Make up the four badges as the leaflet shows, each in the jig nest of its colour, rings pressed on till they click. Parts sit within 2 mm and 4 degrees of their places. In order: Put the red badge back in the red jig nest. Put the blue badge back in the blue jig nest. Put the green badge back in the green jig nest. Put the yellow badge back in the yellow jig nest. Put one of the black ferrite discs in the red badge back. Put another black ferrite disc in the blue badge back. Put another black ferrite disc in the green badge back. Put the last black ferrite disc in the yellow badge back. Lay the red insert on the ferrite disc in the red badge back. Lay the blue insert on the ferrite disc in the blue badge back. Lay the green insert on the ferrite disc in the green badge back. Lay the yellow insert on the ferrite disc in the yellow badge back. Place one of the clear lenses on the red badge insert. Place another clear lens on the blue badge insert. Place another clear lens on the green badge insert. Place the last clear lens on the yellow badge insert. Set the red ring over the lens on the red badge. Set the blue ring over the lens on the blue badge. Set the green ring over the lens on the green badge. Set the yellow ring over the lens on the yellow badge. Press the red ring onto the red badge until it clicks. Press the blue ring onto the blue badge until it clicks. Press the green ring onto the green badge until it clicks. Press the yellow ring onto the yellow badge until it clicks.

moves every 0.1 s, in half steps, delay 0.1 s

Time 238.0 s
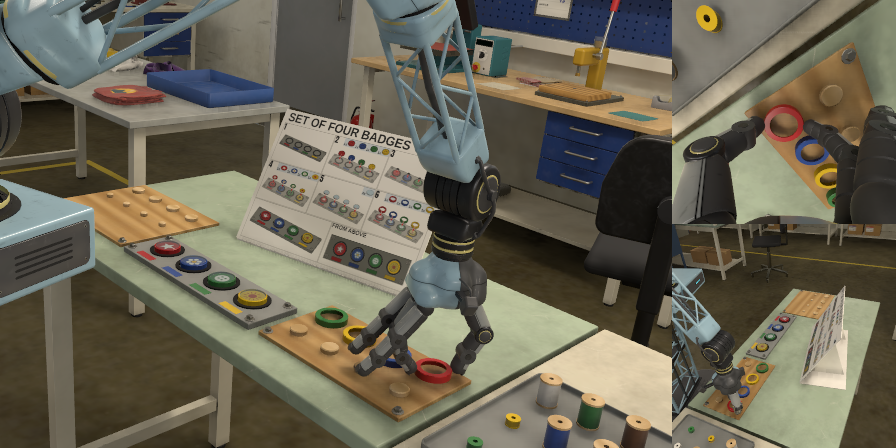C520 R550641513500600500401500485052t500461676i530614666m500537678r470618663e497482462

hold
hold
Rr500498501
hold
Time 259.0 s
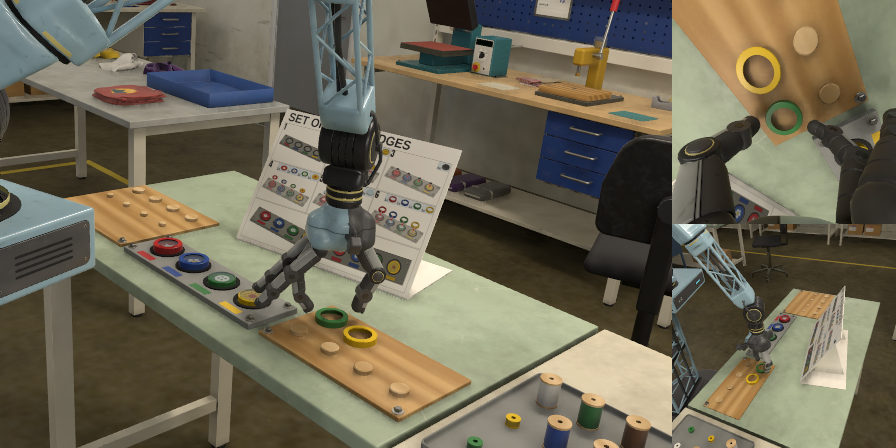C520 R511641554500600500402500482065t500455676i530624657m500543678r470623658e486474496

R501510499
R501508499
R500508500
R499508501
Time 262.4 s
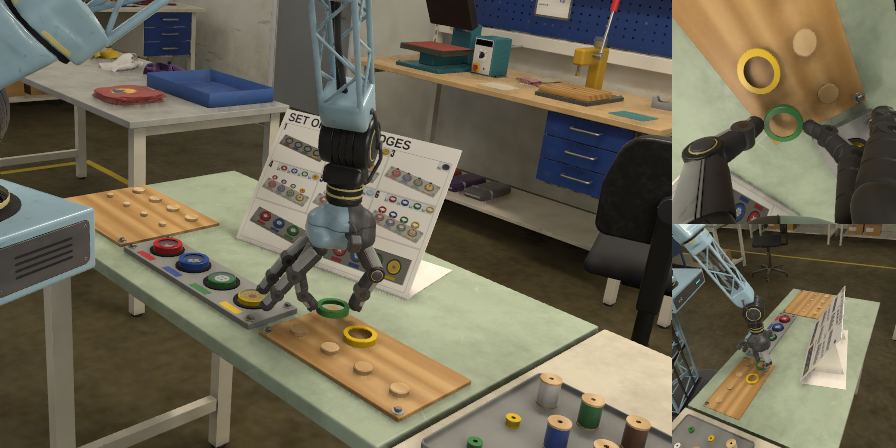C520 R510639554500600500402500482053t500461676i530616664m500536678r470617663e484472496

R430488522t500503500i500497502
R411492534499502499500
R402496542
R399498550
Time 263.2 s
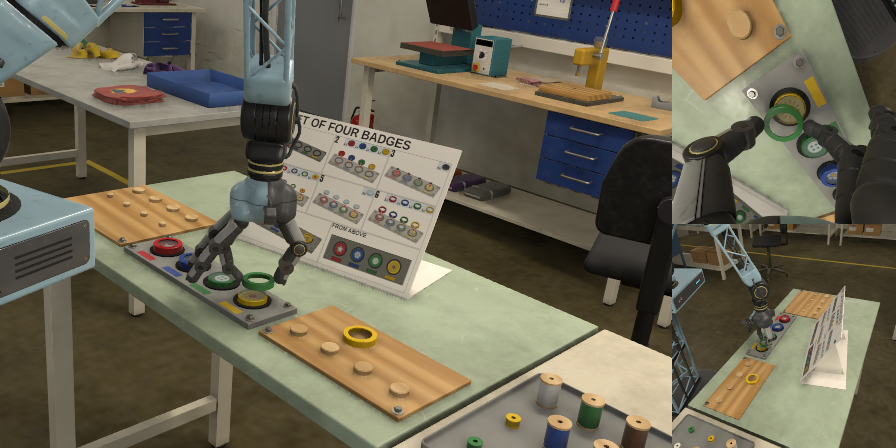C520 R473636572500600500401500484052t500461676i530613666m500536678r470613666e465465520

R436506546
R459508530
R480512516501502501500
R493510507
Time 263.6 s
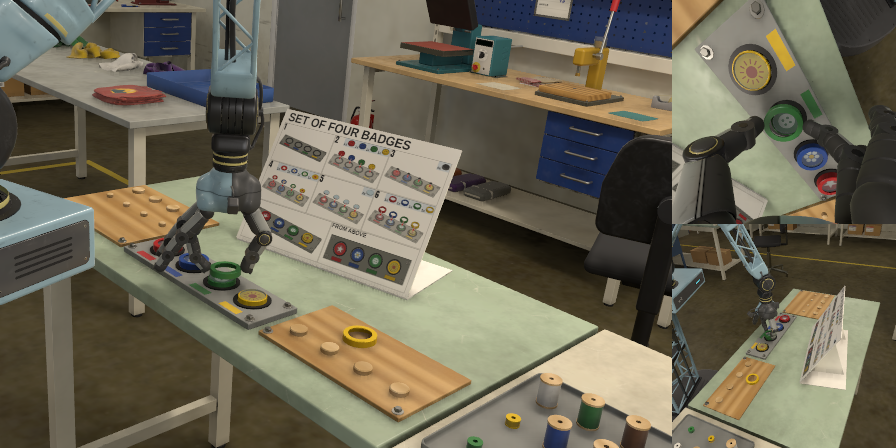C520 R461638580500600500401500484052t500461676i530613666m500536678r470613666e460465527

R499508501500500500500
hold
hold
hold
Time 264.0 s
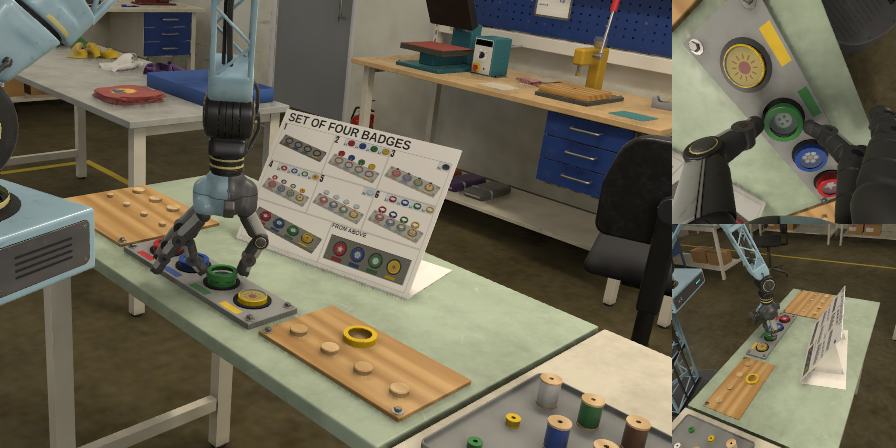C520 R460640581500600500401500485052t500461676i530613666m500536678r470613666e460467529

R500504500
R501508501
R501508501
R500508500
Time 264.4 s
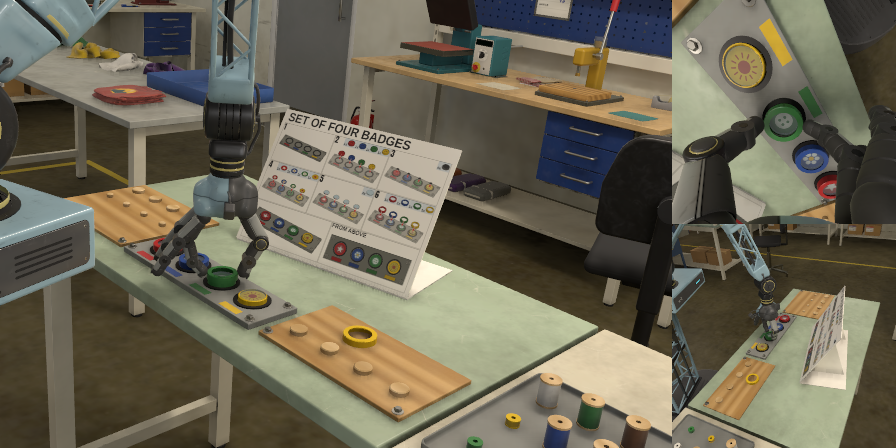C520 R461641581500600500401500485052t500461676i530613666m500536678r470613666e460467530

R499506499
R500506500
R500504500
Rt500502500m500497500
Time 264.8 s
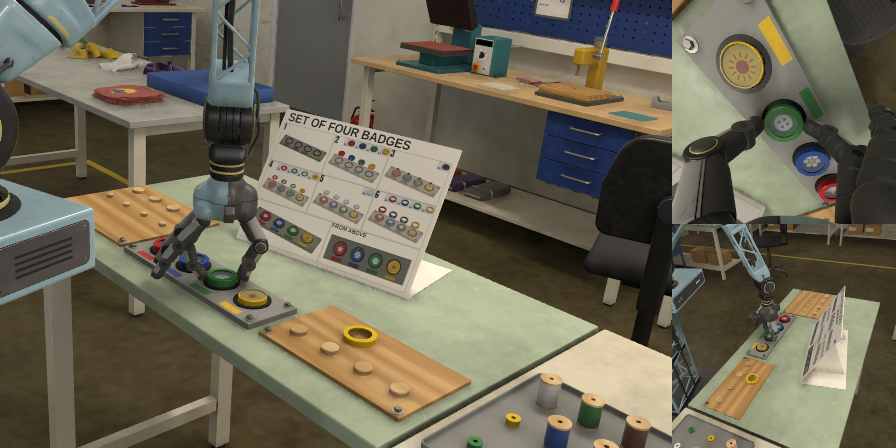C520 R461642581500600500401500485053t500461676i530613666m500536678r470613666e460468531

Rt500501500m500499500
R500500500t500499500m500501500
R500498500
Rt500499500m500501500
R500498500t500498500m500501500
R500498500t500497500m500502500
Rt500498500i500501499r500501499
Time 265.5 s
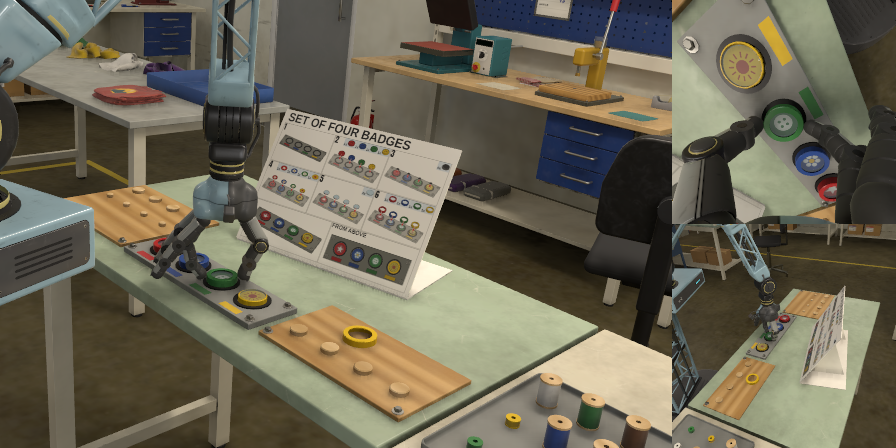C520 R461642581500600500401500485055t500459676i530613666m500538678r470613666e460468531

Ri500506496r500506496
Ri500509493m500501500r500509494
Ri500508494r500508494
R500498500i500504496r500505496
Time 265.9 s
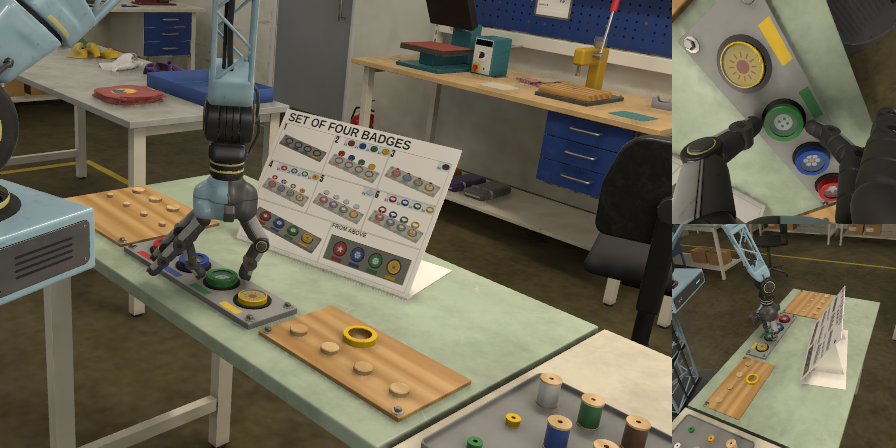C520 R461642581500600500401500485059t500458676i530620661m500540678r470621660e460468530

R500488500i500505496r500503497
R503478497t500498500i500505496m500502500r500502498
R512478489t500497500m500503500r500501499
R523484478r500504496
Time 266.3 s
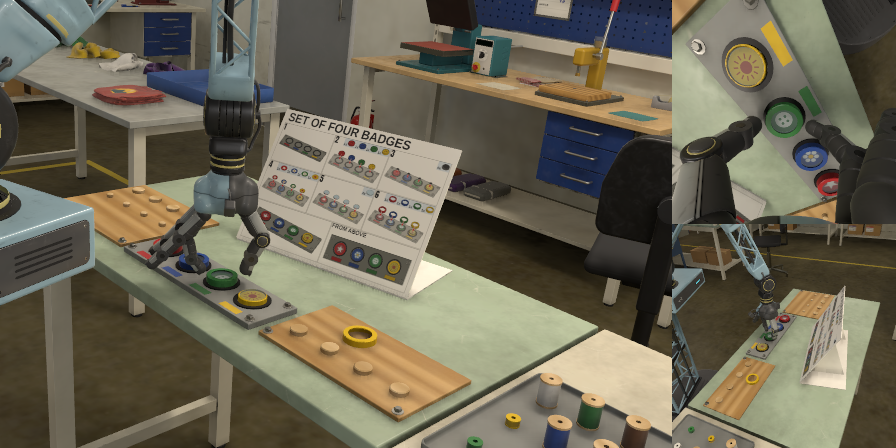C520 R461638581500600500401500485060t500457676i530624658m500541678r470621660e460466528

R544490462
R563494447
R577498436r500503497
R583500433
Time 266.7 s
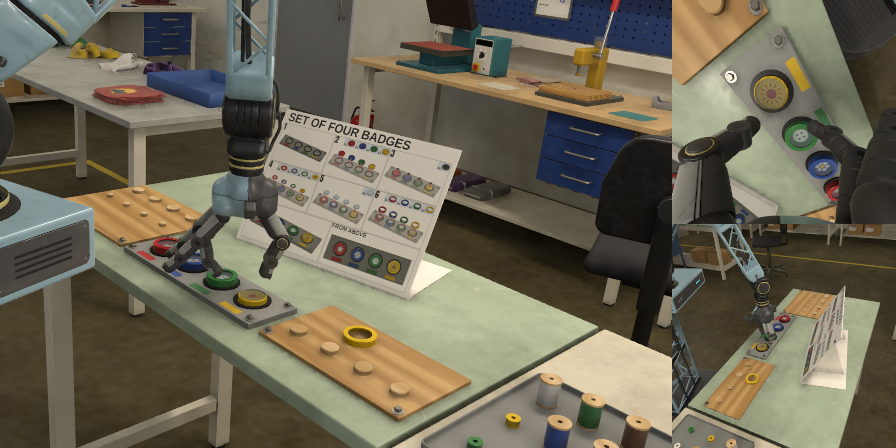C520 R472636571500600500401500485064t500455676i530623658m500542678r470622660e464464520

R586500433r500503497
R587500435
R591500436
R591500439r500503497
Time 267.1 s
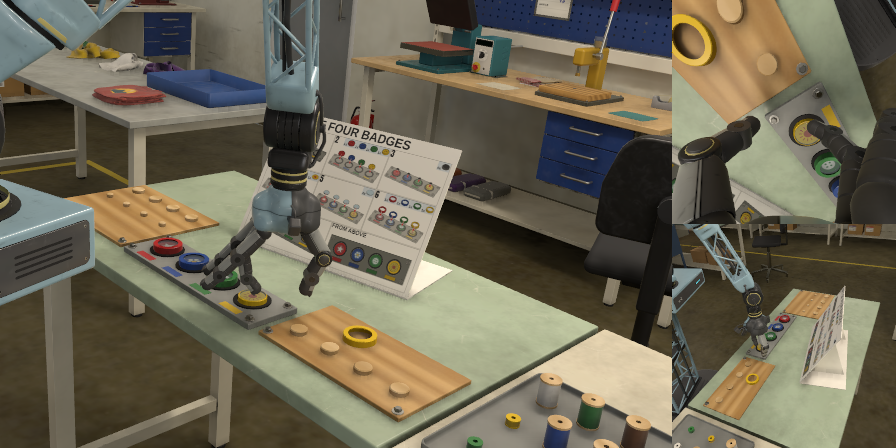C520 R491637557500600500401500485064t500455676i530623658m500542678r470621660e474465505

R592500441
R592500446
R588502453r500503497
R576506461
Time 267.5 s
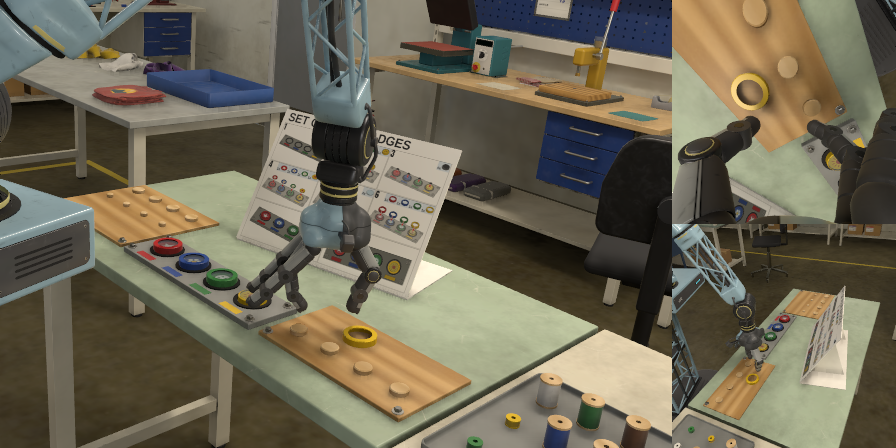C520 R513637543499600500401499485064t500455676i530623658m500542678r470619662e485470488

R553510475r500503497
R536510486r500503497
R520508492r500506494
R510506496
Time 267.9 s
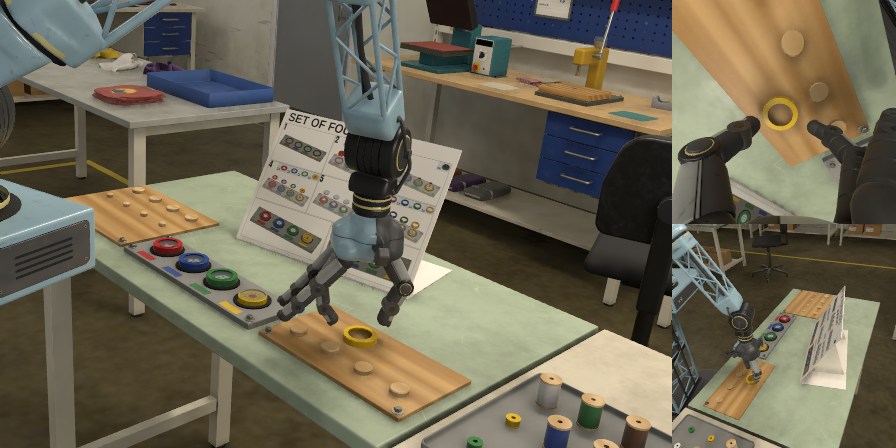C520 R522639539499600500401499485064t500455676i530623658m500542678r470618663e489473483

hold
R500502500
hold
hold
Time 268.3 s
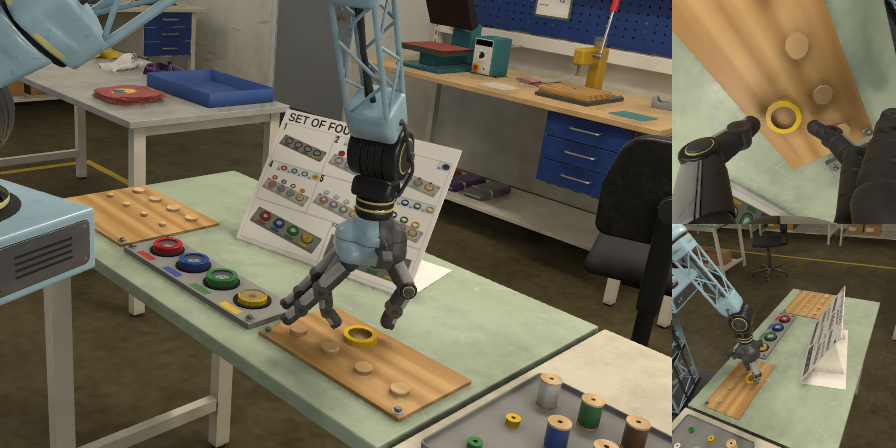C520 R523639539500600500401500485064t500455676i530623658m500542678r470619662e489474484

hold
R500502500
R500506500
R501508499
R501510499
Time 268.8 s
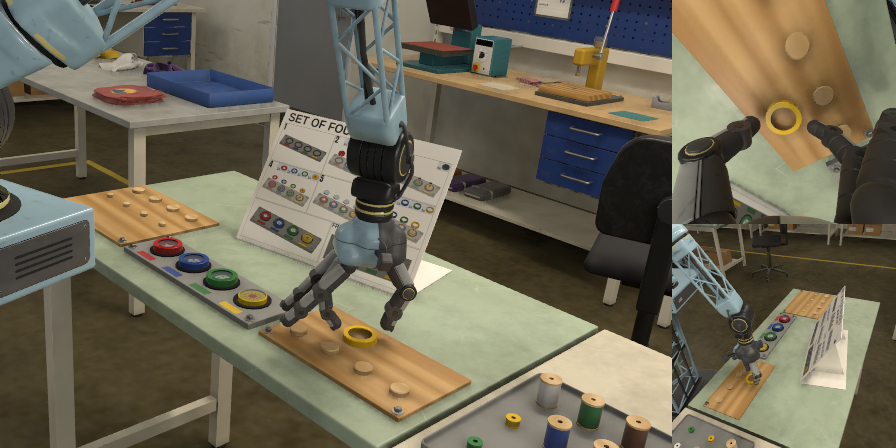C520 R523640539500600500401500485064t500455676i530623658m500542678r470619662e489474484

R500510497
R499510499
R500508500
R500508500
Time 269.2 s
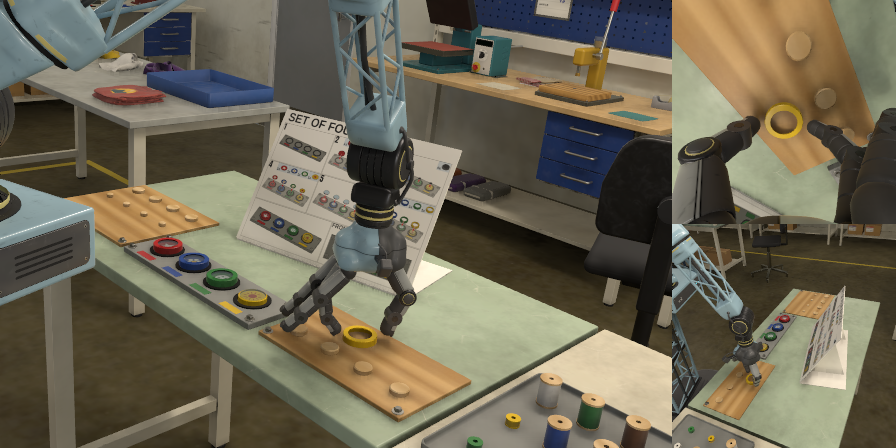C520 R523643538500600500401500485064t500455676i530623658m500542678r470619662e490476485

R500508500
R499508501
R499506501
R500506500
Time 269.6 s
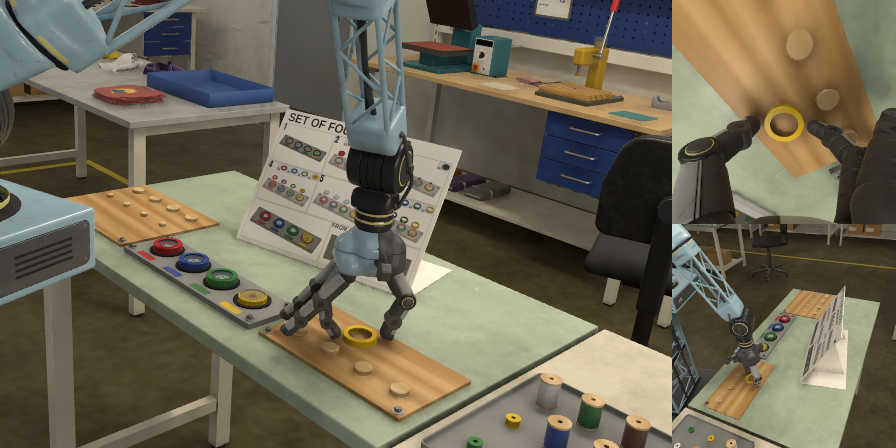C520 R523644539500600500401500485064t500455676i530623658m500543678r470619662e491477486

R500500500
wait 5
Rt500502500m500499500
Rt500505500m500495500
hold
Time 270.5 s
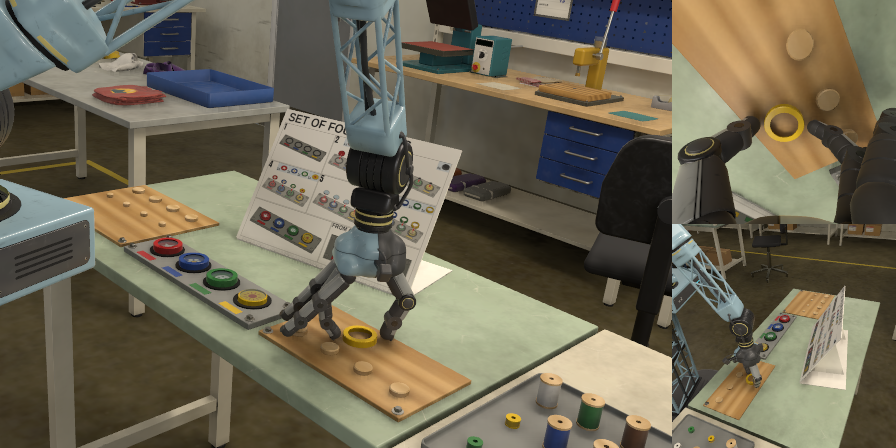C520 R523644539500600500401500485064t500455676i530623658m500543678r470619662e491477486

Rt500505500m500495500
Rt500505500m500496500
Rt500505500m500495500
Rt500505500
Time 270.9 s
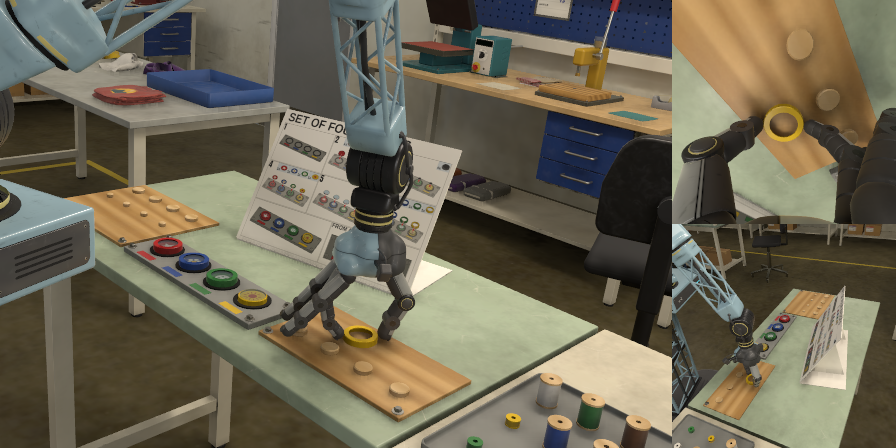C520 R523644539500600500401500485052t500461676i530623658m500537678r470619662e491477486

Rt500502499i500500499r500505496
R499500499i500498501r500503498
R499494499i500498502r500501499
R500486500i500499500r500498501
R500480500t500503500i500501499m500496499r500497502
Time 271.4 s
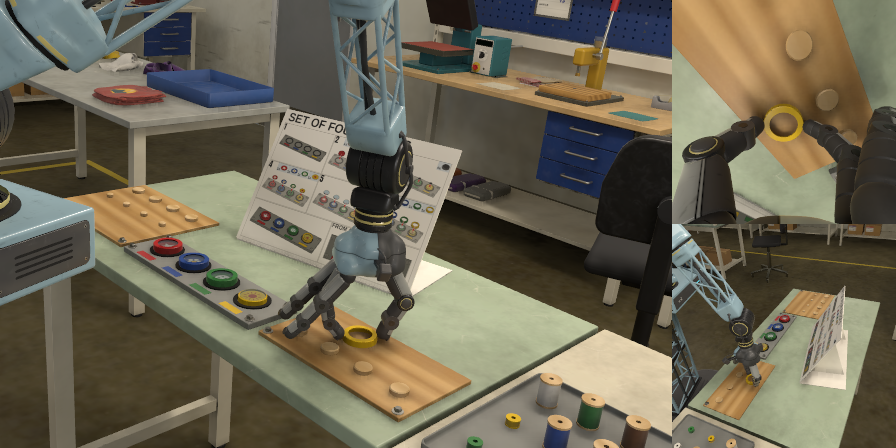C520 R523644538500600500401500485052t500461676i530618663m500536678r470621661e491476485

R500478500r500495504
R500486500r500495504
hold
hold
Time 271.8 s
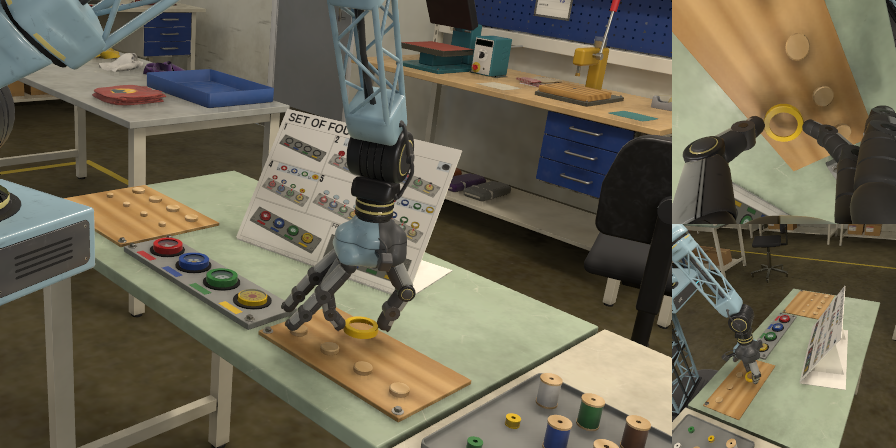C520 R523640538500600500401500485052t500461676i530615665m500536678r470616664e489474484

R493492501
R480484505
R456484514
R434488523
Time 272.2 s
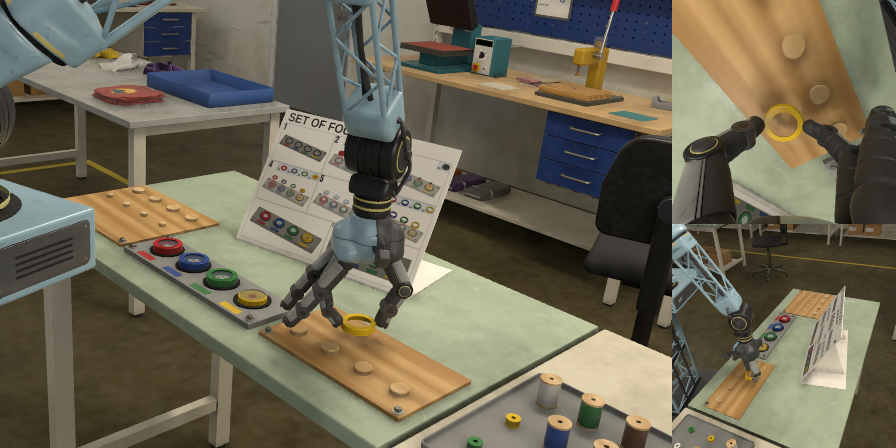C520 R521638539500600500401500485052t500461676i530615665m500536678r470614666e488472484

R417492534
R407496544
R405500551
R406500555
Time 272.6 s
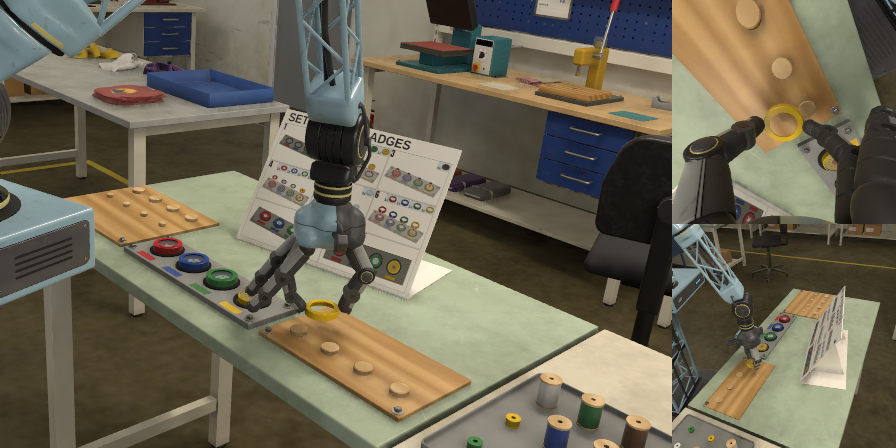C520 R501636548500600500401500485052t500461676i530615665m500536678r470614666e478465497

R410500557
R417502558
R431506549
R448506541
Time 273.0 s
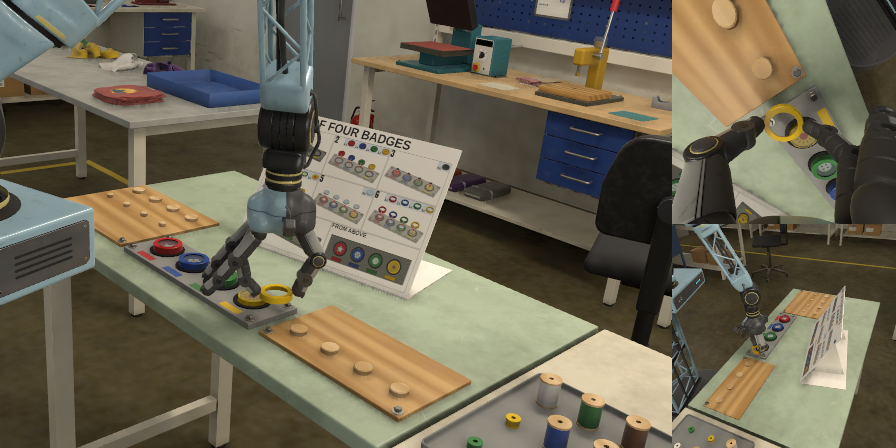C520 R483637560500600500401500485052t500461676i530615665m500536678r470614666e470464511

R468508524
R484512512
R494510505
R499506501
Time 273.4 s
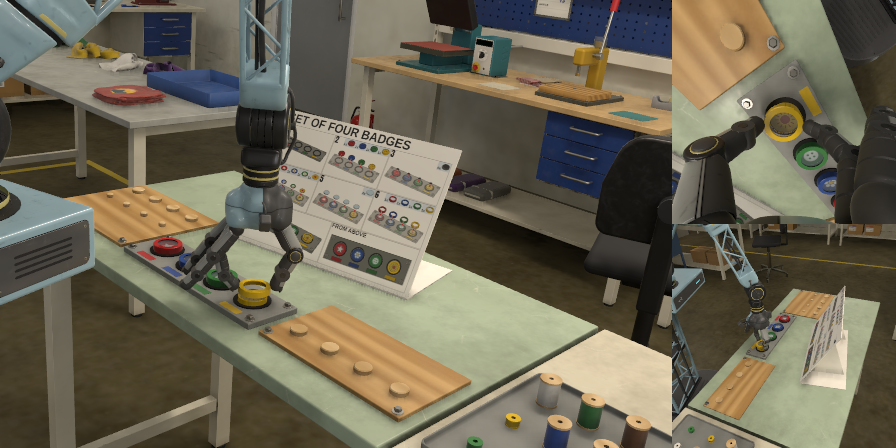C520 R477639565500600500401500485052t500461676i530615665m500536678r470614666e468465515

R500502500
hold
R500500500
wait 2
R500504500
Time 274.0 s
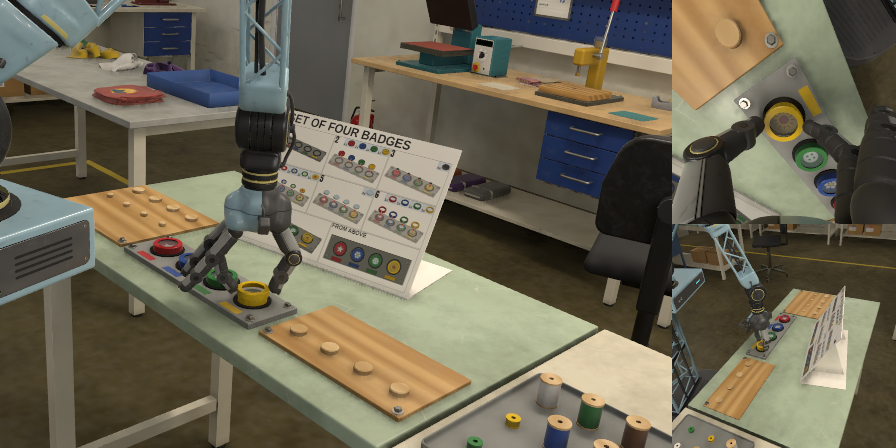C520 R476640565500600500401500485052t500461676i530615665m500536678r470614666e468465516

R500508500
R500510500
R500508500
R500506500
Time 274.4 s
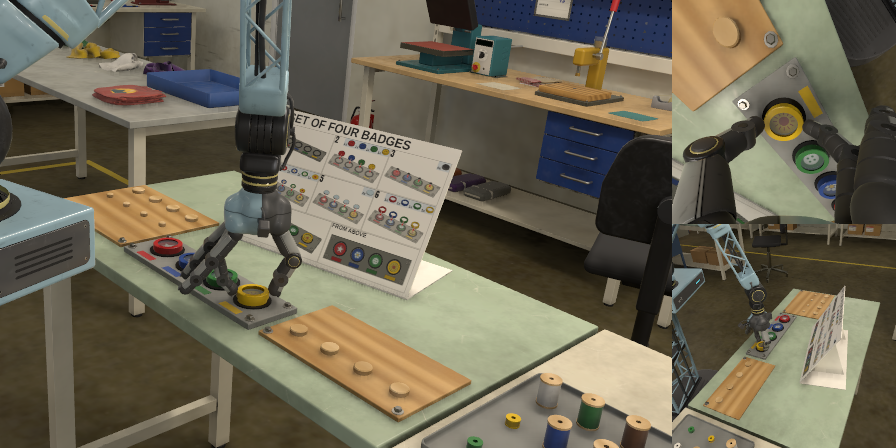C520 R476641565500600500401500485052t500461676i530615665m500536678r470614666e469466517

R500504500
R500504500
Rt500502500i500502498m500497500
Rt500501500i500501499m500499500
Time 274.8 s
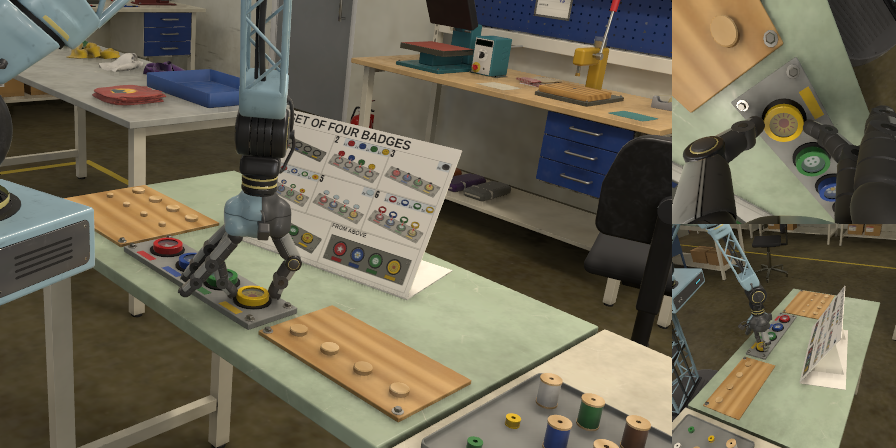C520 R476642565500600500401500485052t500461676i530615665m500536678r470614666e469467518

Rt500499500i500501499m500501500
R500500500
R500498500t500499500i500503498m500501500
Rt500498500m500501500
R499498499t500497500m500503500
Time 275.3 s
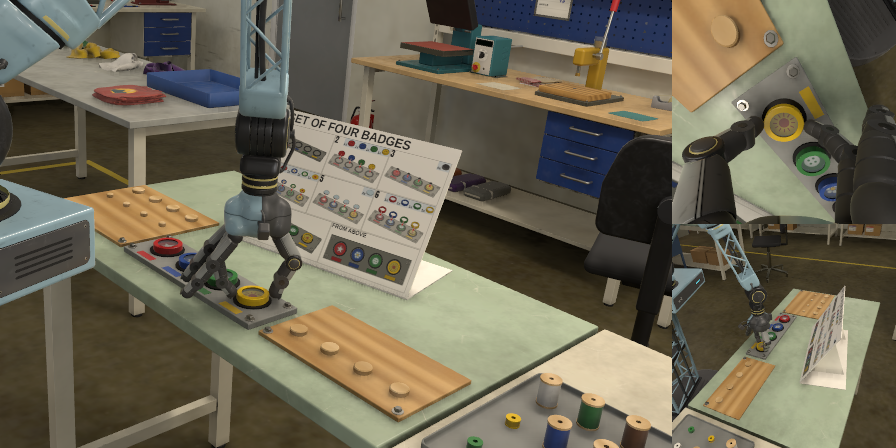C520 R476642565500600500401500485055t500460676i530613667m500538678r470614666e469467518

Rm500502500
R500498500i500505496m500502500r500505496
Ri500507494r500508494
Rr500508493
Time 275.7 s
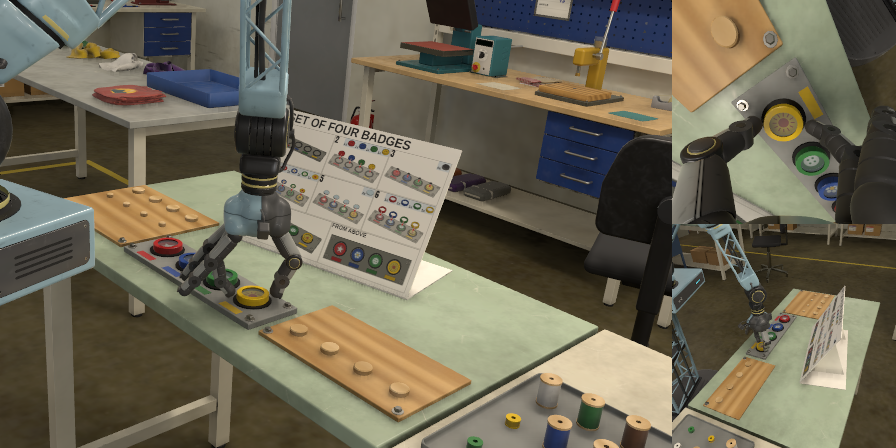C520 R476641565500600500401500485059t500458676i530618663m500540678r470618662e469466518

Ri500505495r500505495
R500492500r500503498
R500484500i500505496
R500478500i500508493
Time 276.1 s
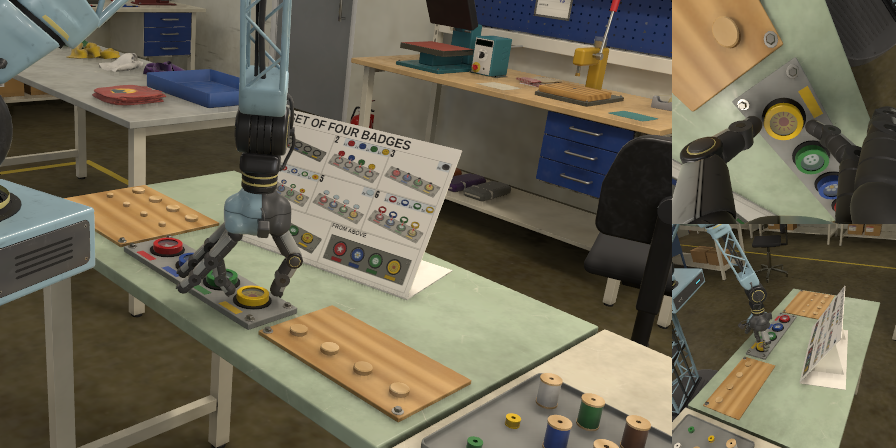C520 R476640565500600500401500485059t500458676i530618662m500540678r470621660e469466517

R500476500i500505496
R500480500i500503497
R499488499
R500496500
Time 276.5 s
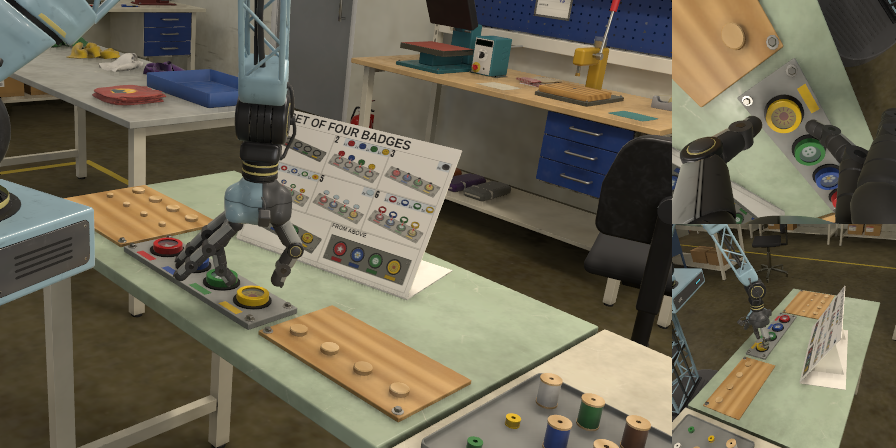C520 R476636565500600500401500485059t500458676i530624658m500540678r470624657e467463513

hold
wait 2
Rt500497501m500503501
Rt500485504m500515503
Rt500467504m500532503
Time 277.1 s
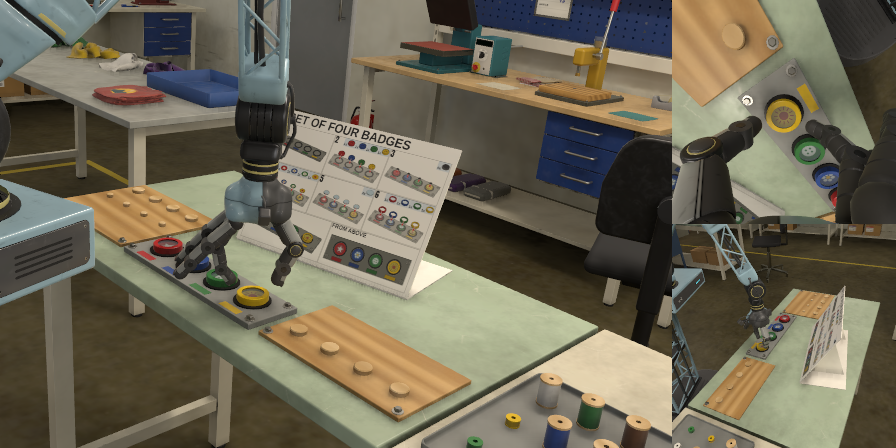C520 R476636565500600500401500485063t500456677i530624657m500542679r470624657e467463513

Rt500457500m500542500
Rm500534496
Rm500519496
Rt500489496
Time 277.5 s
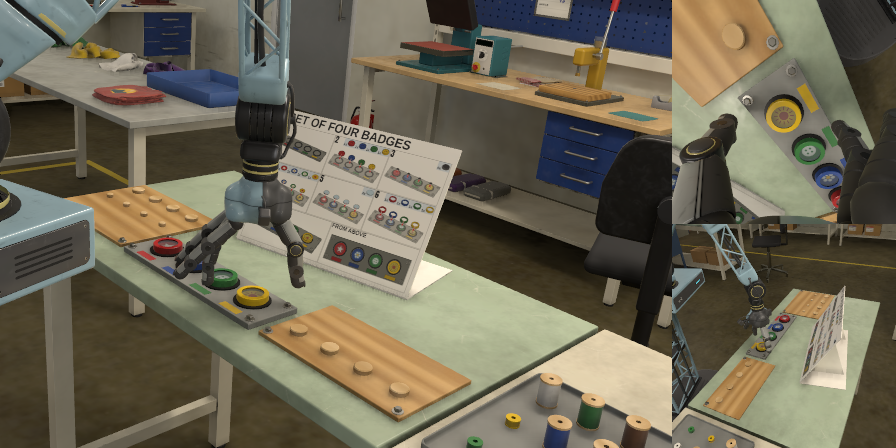C520 R476636565500600500401500485143t500417679i530624657m500583680r470624657e467463513

hold
Rt500496498
R497500503t500502499m500496500
R493500507t500506500m500493500
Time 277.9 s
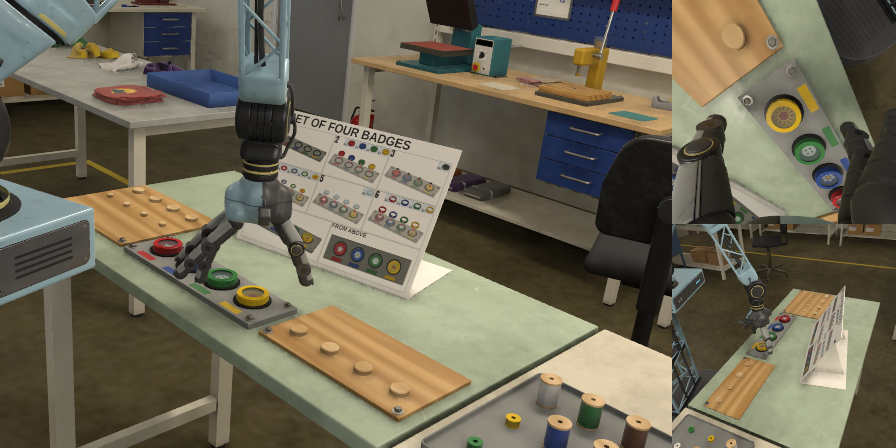C520 R476636565500600500401500485152t500408676i530624657m500590678r470624657e467463513

R485498514t500509500m500490500
R478498523t500510500m500490500
R468500533t500510500m500490500
R459500541t500508500m500490500
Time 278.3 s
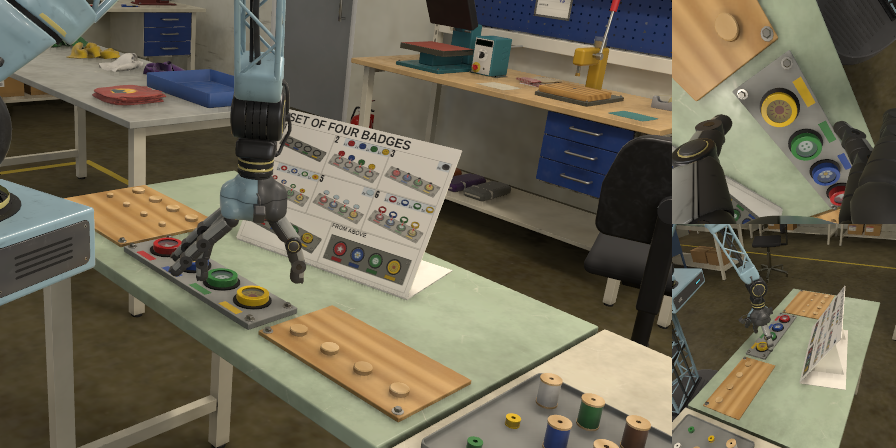C520 R472635569500600500401500485135t500419676i530624657m500577678r470624657e465463517

R452500548t500507500m500490500
R450500552t500506500m500489500
R449500554t500506499m500489499
R446500553t500507499m500489500
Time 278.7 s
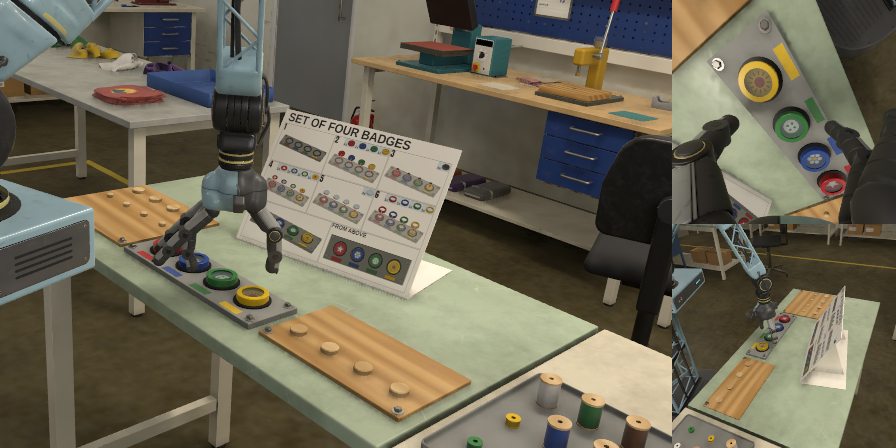C520 R462636579500600500401500485114t500427677i530624657m500564678r470624657e459464526

R446500553t500508499m500489500
R449500554t500509500m500489500
R450500552t500509500m500489497
R449498554t500509500m500489492
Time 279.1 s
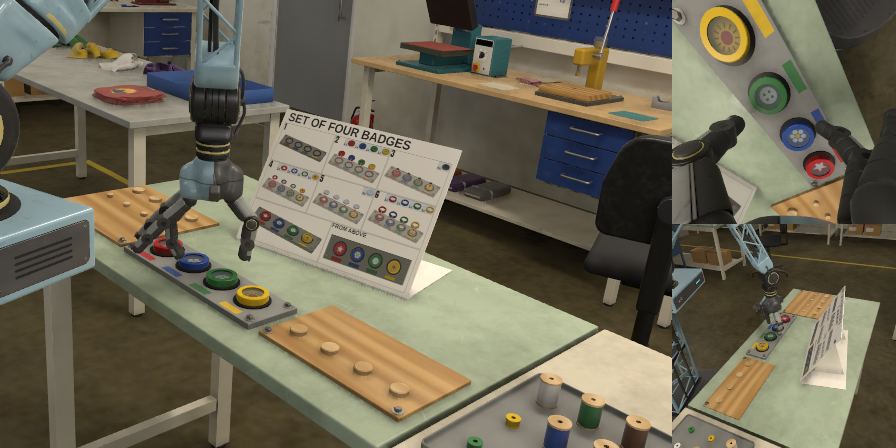C520 R451636591500600500401500485091t500436676i530624657m500551678r470624657e453466535

R447500552t500509500m500489488
R449500554t500509500m500490486
R450504552t500509499m500490490
R452506551t500510495m500490495
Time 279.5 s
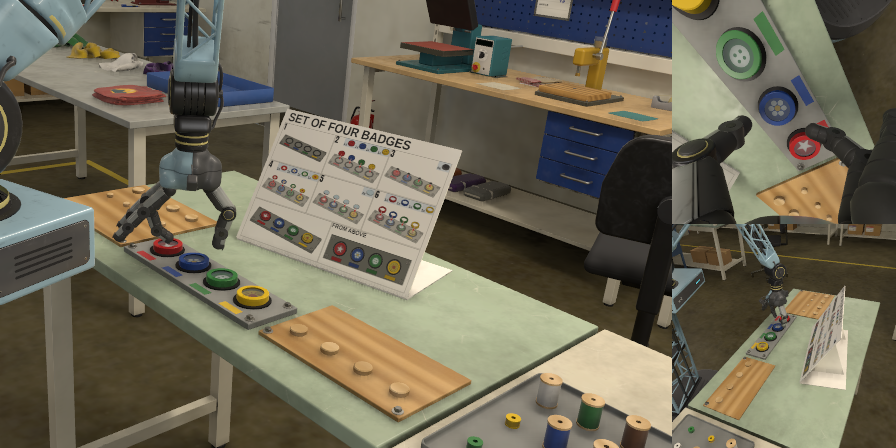C520 R439636603500600500401500485066t500446676i530624657m500535663r470624657e448469543

R458510542t500511489m500492498
R466514531t500511485m500497499
R477516525t500510487m500497500
R484514515t500509492
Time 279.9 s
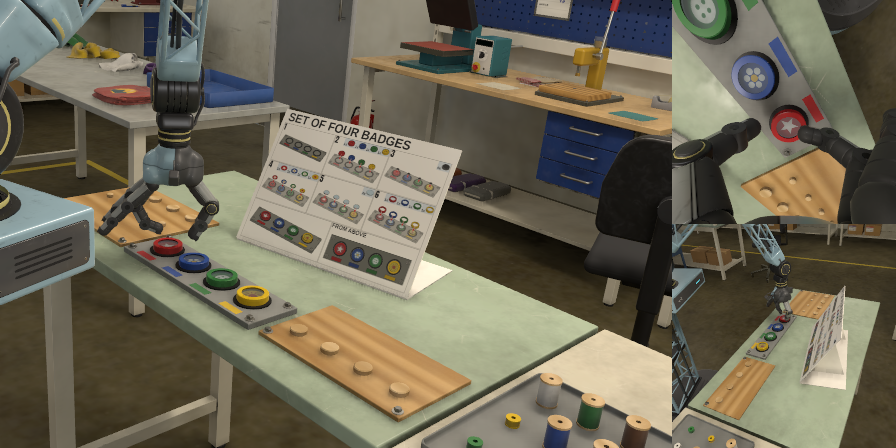C520 R431638612500600499401500485043t500461663i530624657m500527660r470624657e444473549

R491512508t500508497
R498508504t500506500
R500506503t500496503i500499501m500496498r500499501
R499504501t500503501i500501500m500501500r500501500
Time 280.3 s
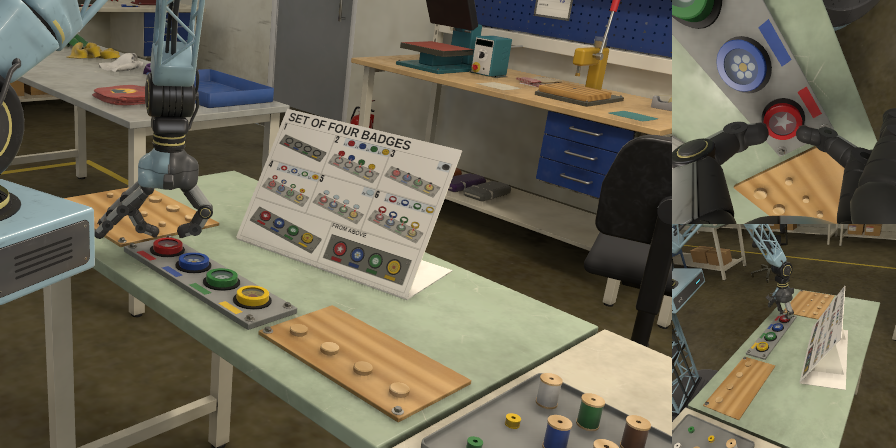C520 R429641613500600500401500485032t500470658i530624657m500525660r470624657e443475551

R497504500t500503499m500501500
hold
Rt500502499
hold
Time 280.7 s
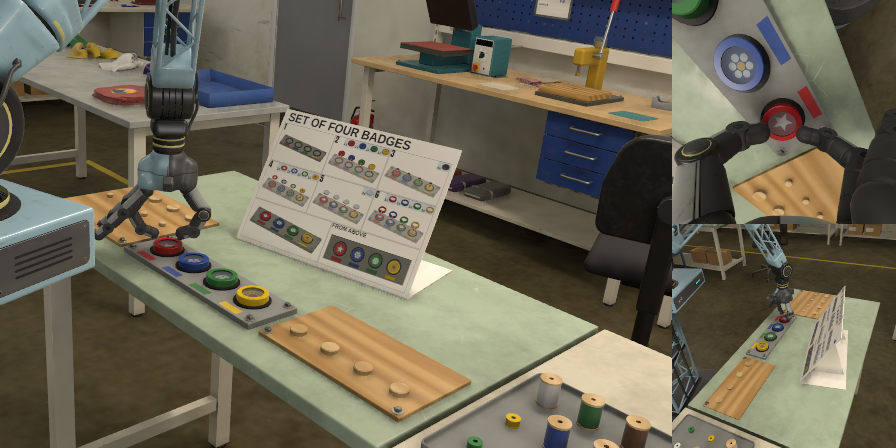C520 R429642614500600500401500485031t500471658i530624657m500525660r470624658e443475552

hold
R500508500
R500518500
R500520500
R501514499
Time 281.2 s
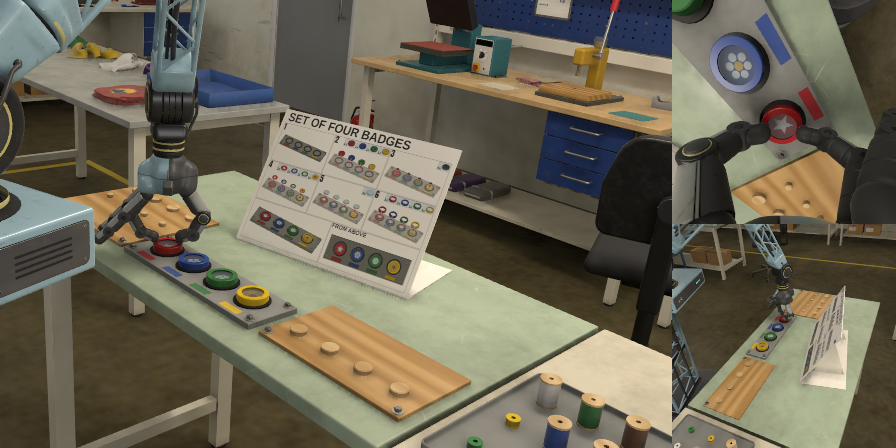C520 R429644614500600500401500485030t500472657i530624658m500525659r470623658e443477553

R501514499
R501520499m500500501
R501520499m500498501r500501499
R500522500t500503500i500498502m500495499r500499501
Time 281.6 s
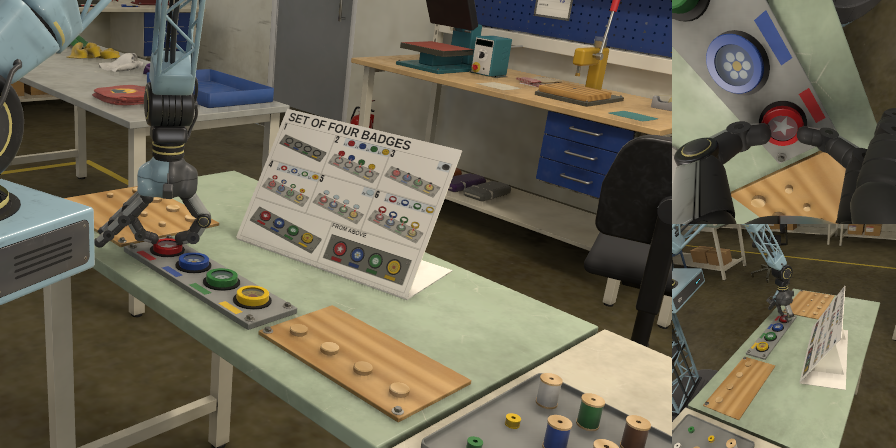C520 R429645614500600500401500485031t500472656i530624658m500526658r470623659e443477554

Rt500505499i500494505m500490498r500495504
Rt500508499i500491507m500487497r500492506
R499514499i500492507r500492507
R496508498t500504501i500492506m500497500r500492506
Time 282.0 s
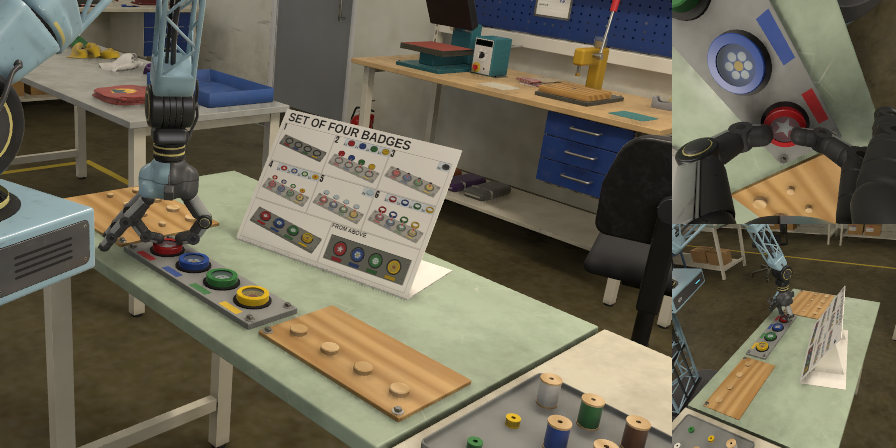C520 R430646614501600500401501485014t500477653i530616665m500514655r470615665e442478554

R494500497t500495505i500509492m500511505r500510492
R494492497t500493505i500510491r500511491
R496488498t500493505i500510491
R501484499t500494504m500505502r500504496
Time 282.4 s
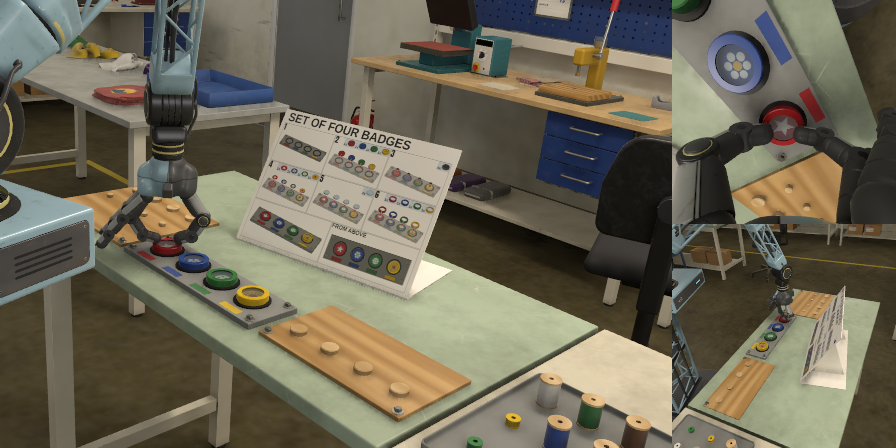C520 R429644614500600500401500485028t500472658i530623658m500524659r470623659e442476553

R501486499t500499501m500502501r500502498
R500490500t500501499
hold
hold
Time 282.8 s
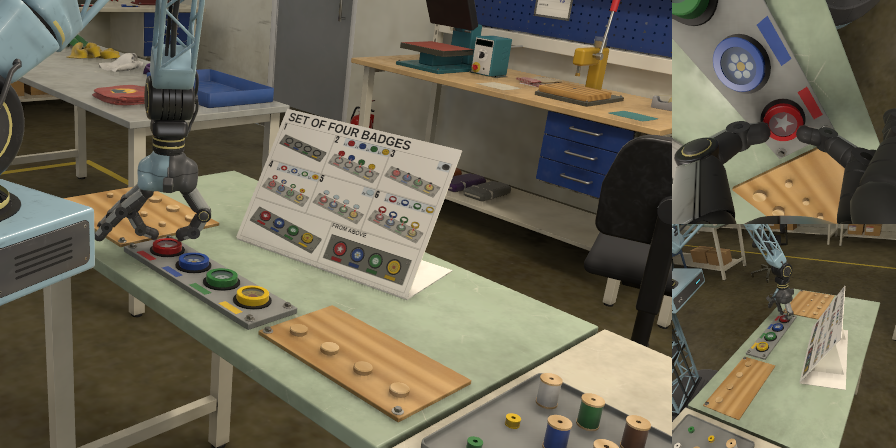C520 R429642614500600500401500485031t500471658i530624657m500526660r470625657e443475552

hold
R507500490
R519500479
R537500463
R550500451
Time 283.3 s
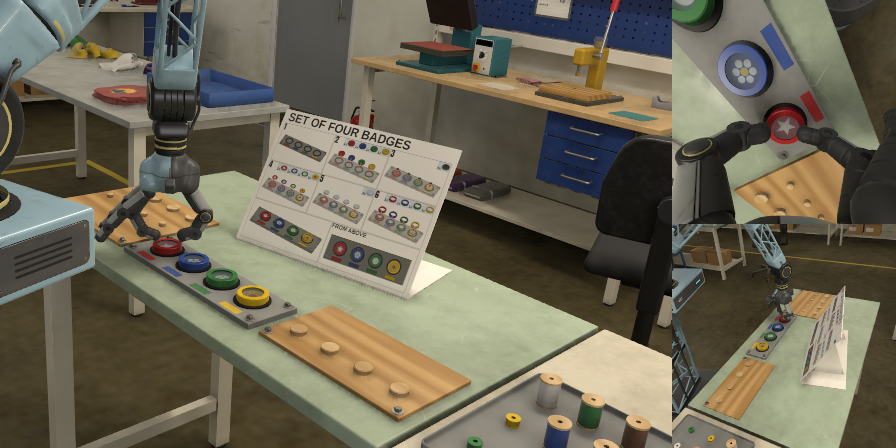C520 R431642611500600500401500485031t500472658i530624657m500526660r470625657e444475551

R554502444
R550506448
R537508463
R522510477
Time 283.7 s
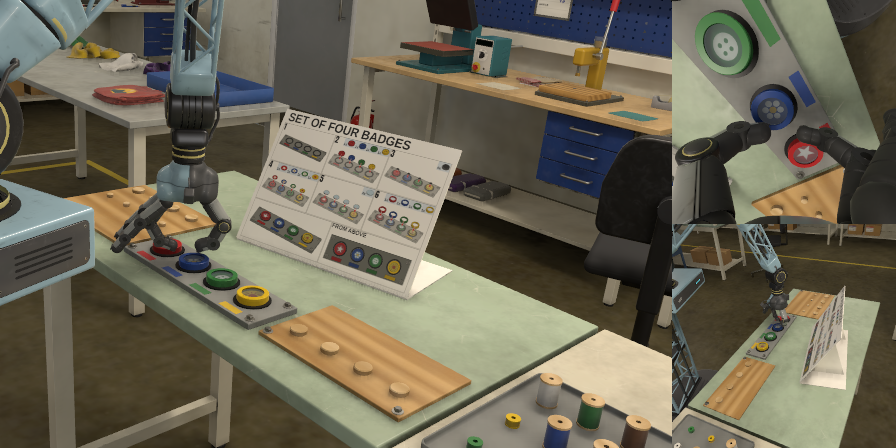C520 R443643599500600500401500485031t500472658i530624657m500526660r470625657e451472543

R510512490
R503514497
R500516500
R499520499
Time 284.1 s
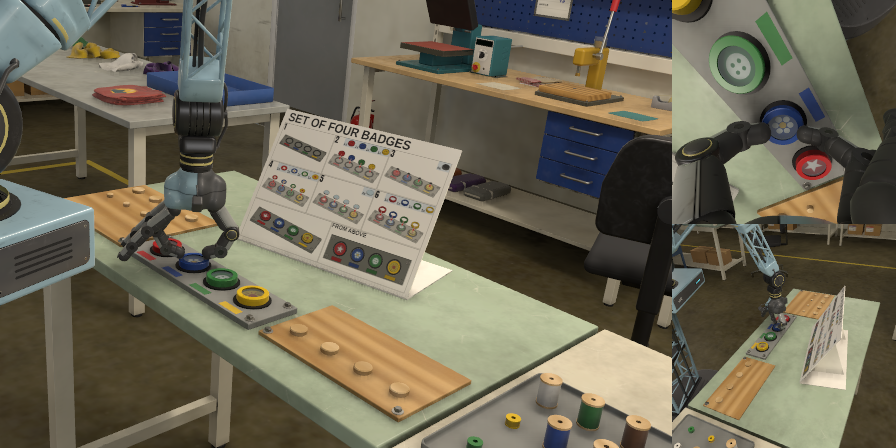C520 R445644597500600500401500485031t500472657i530624657m500526659r470625657e451473544

R499522499m500500501
R499522499t500502500i500499501m500496500r500498502
Rt500505499i500497503m500492498r500493506
Rt500508498i500494505m500487496
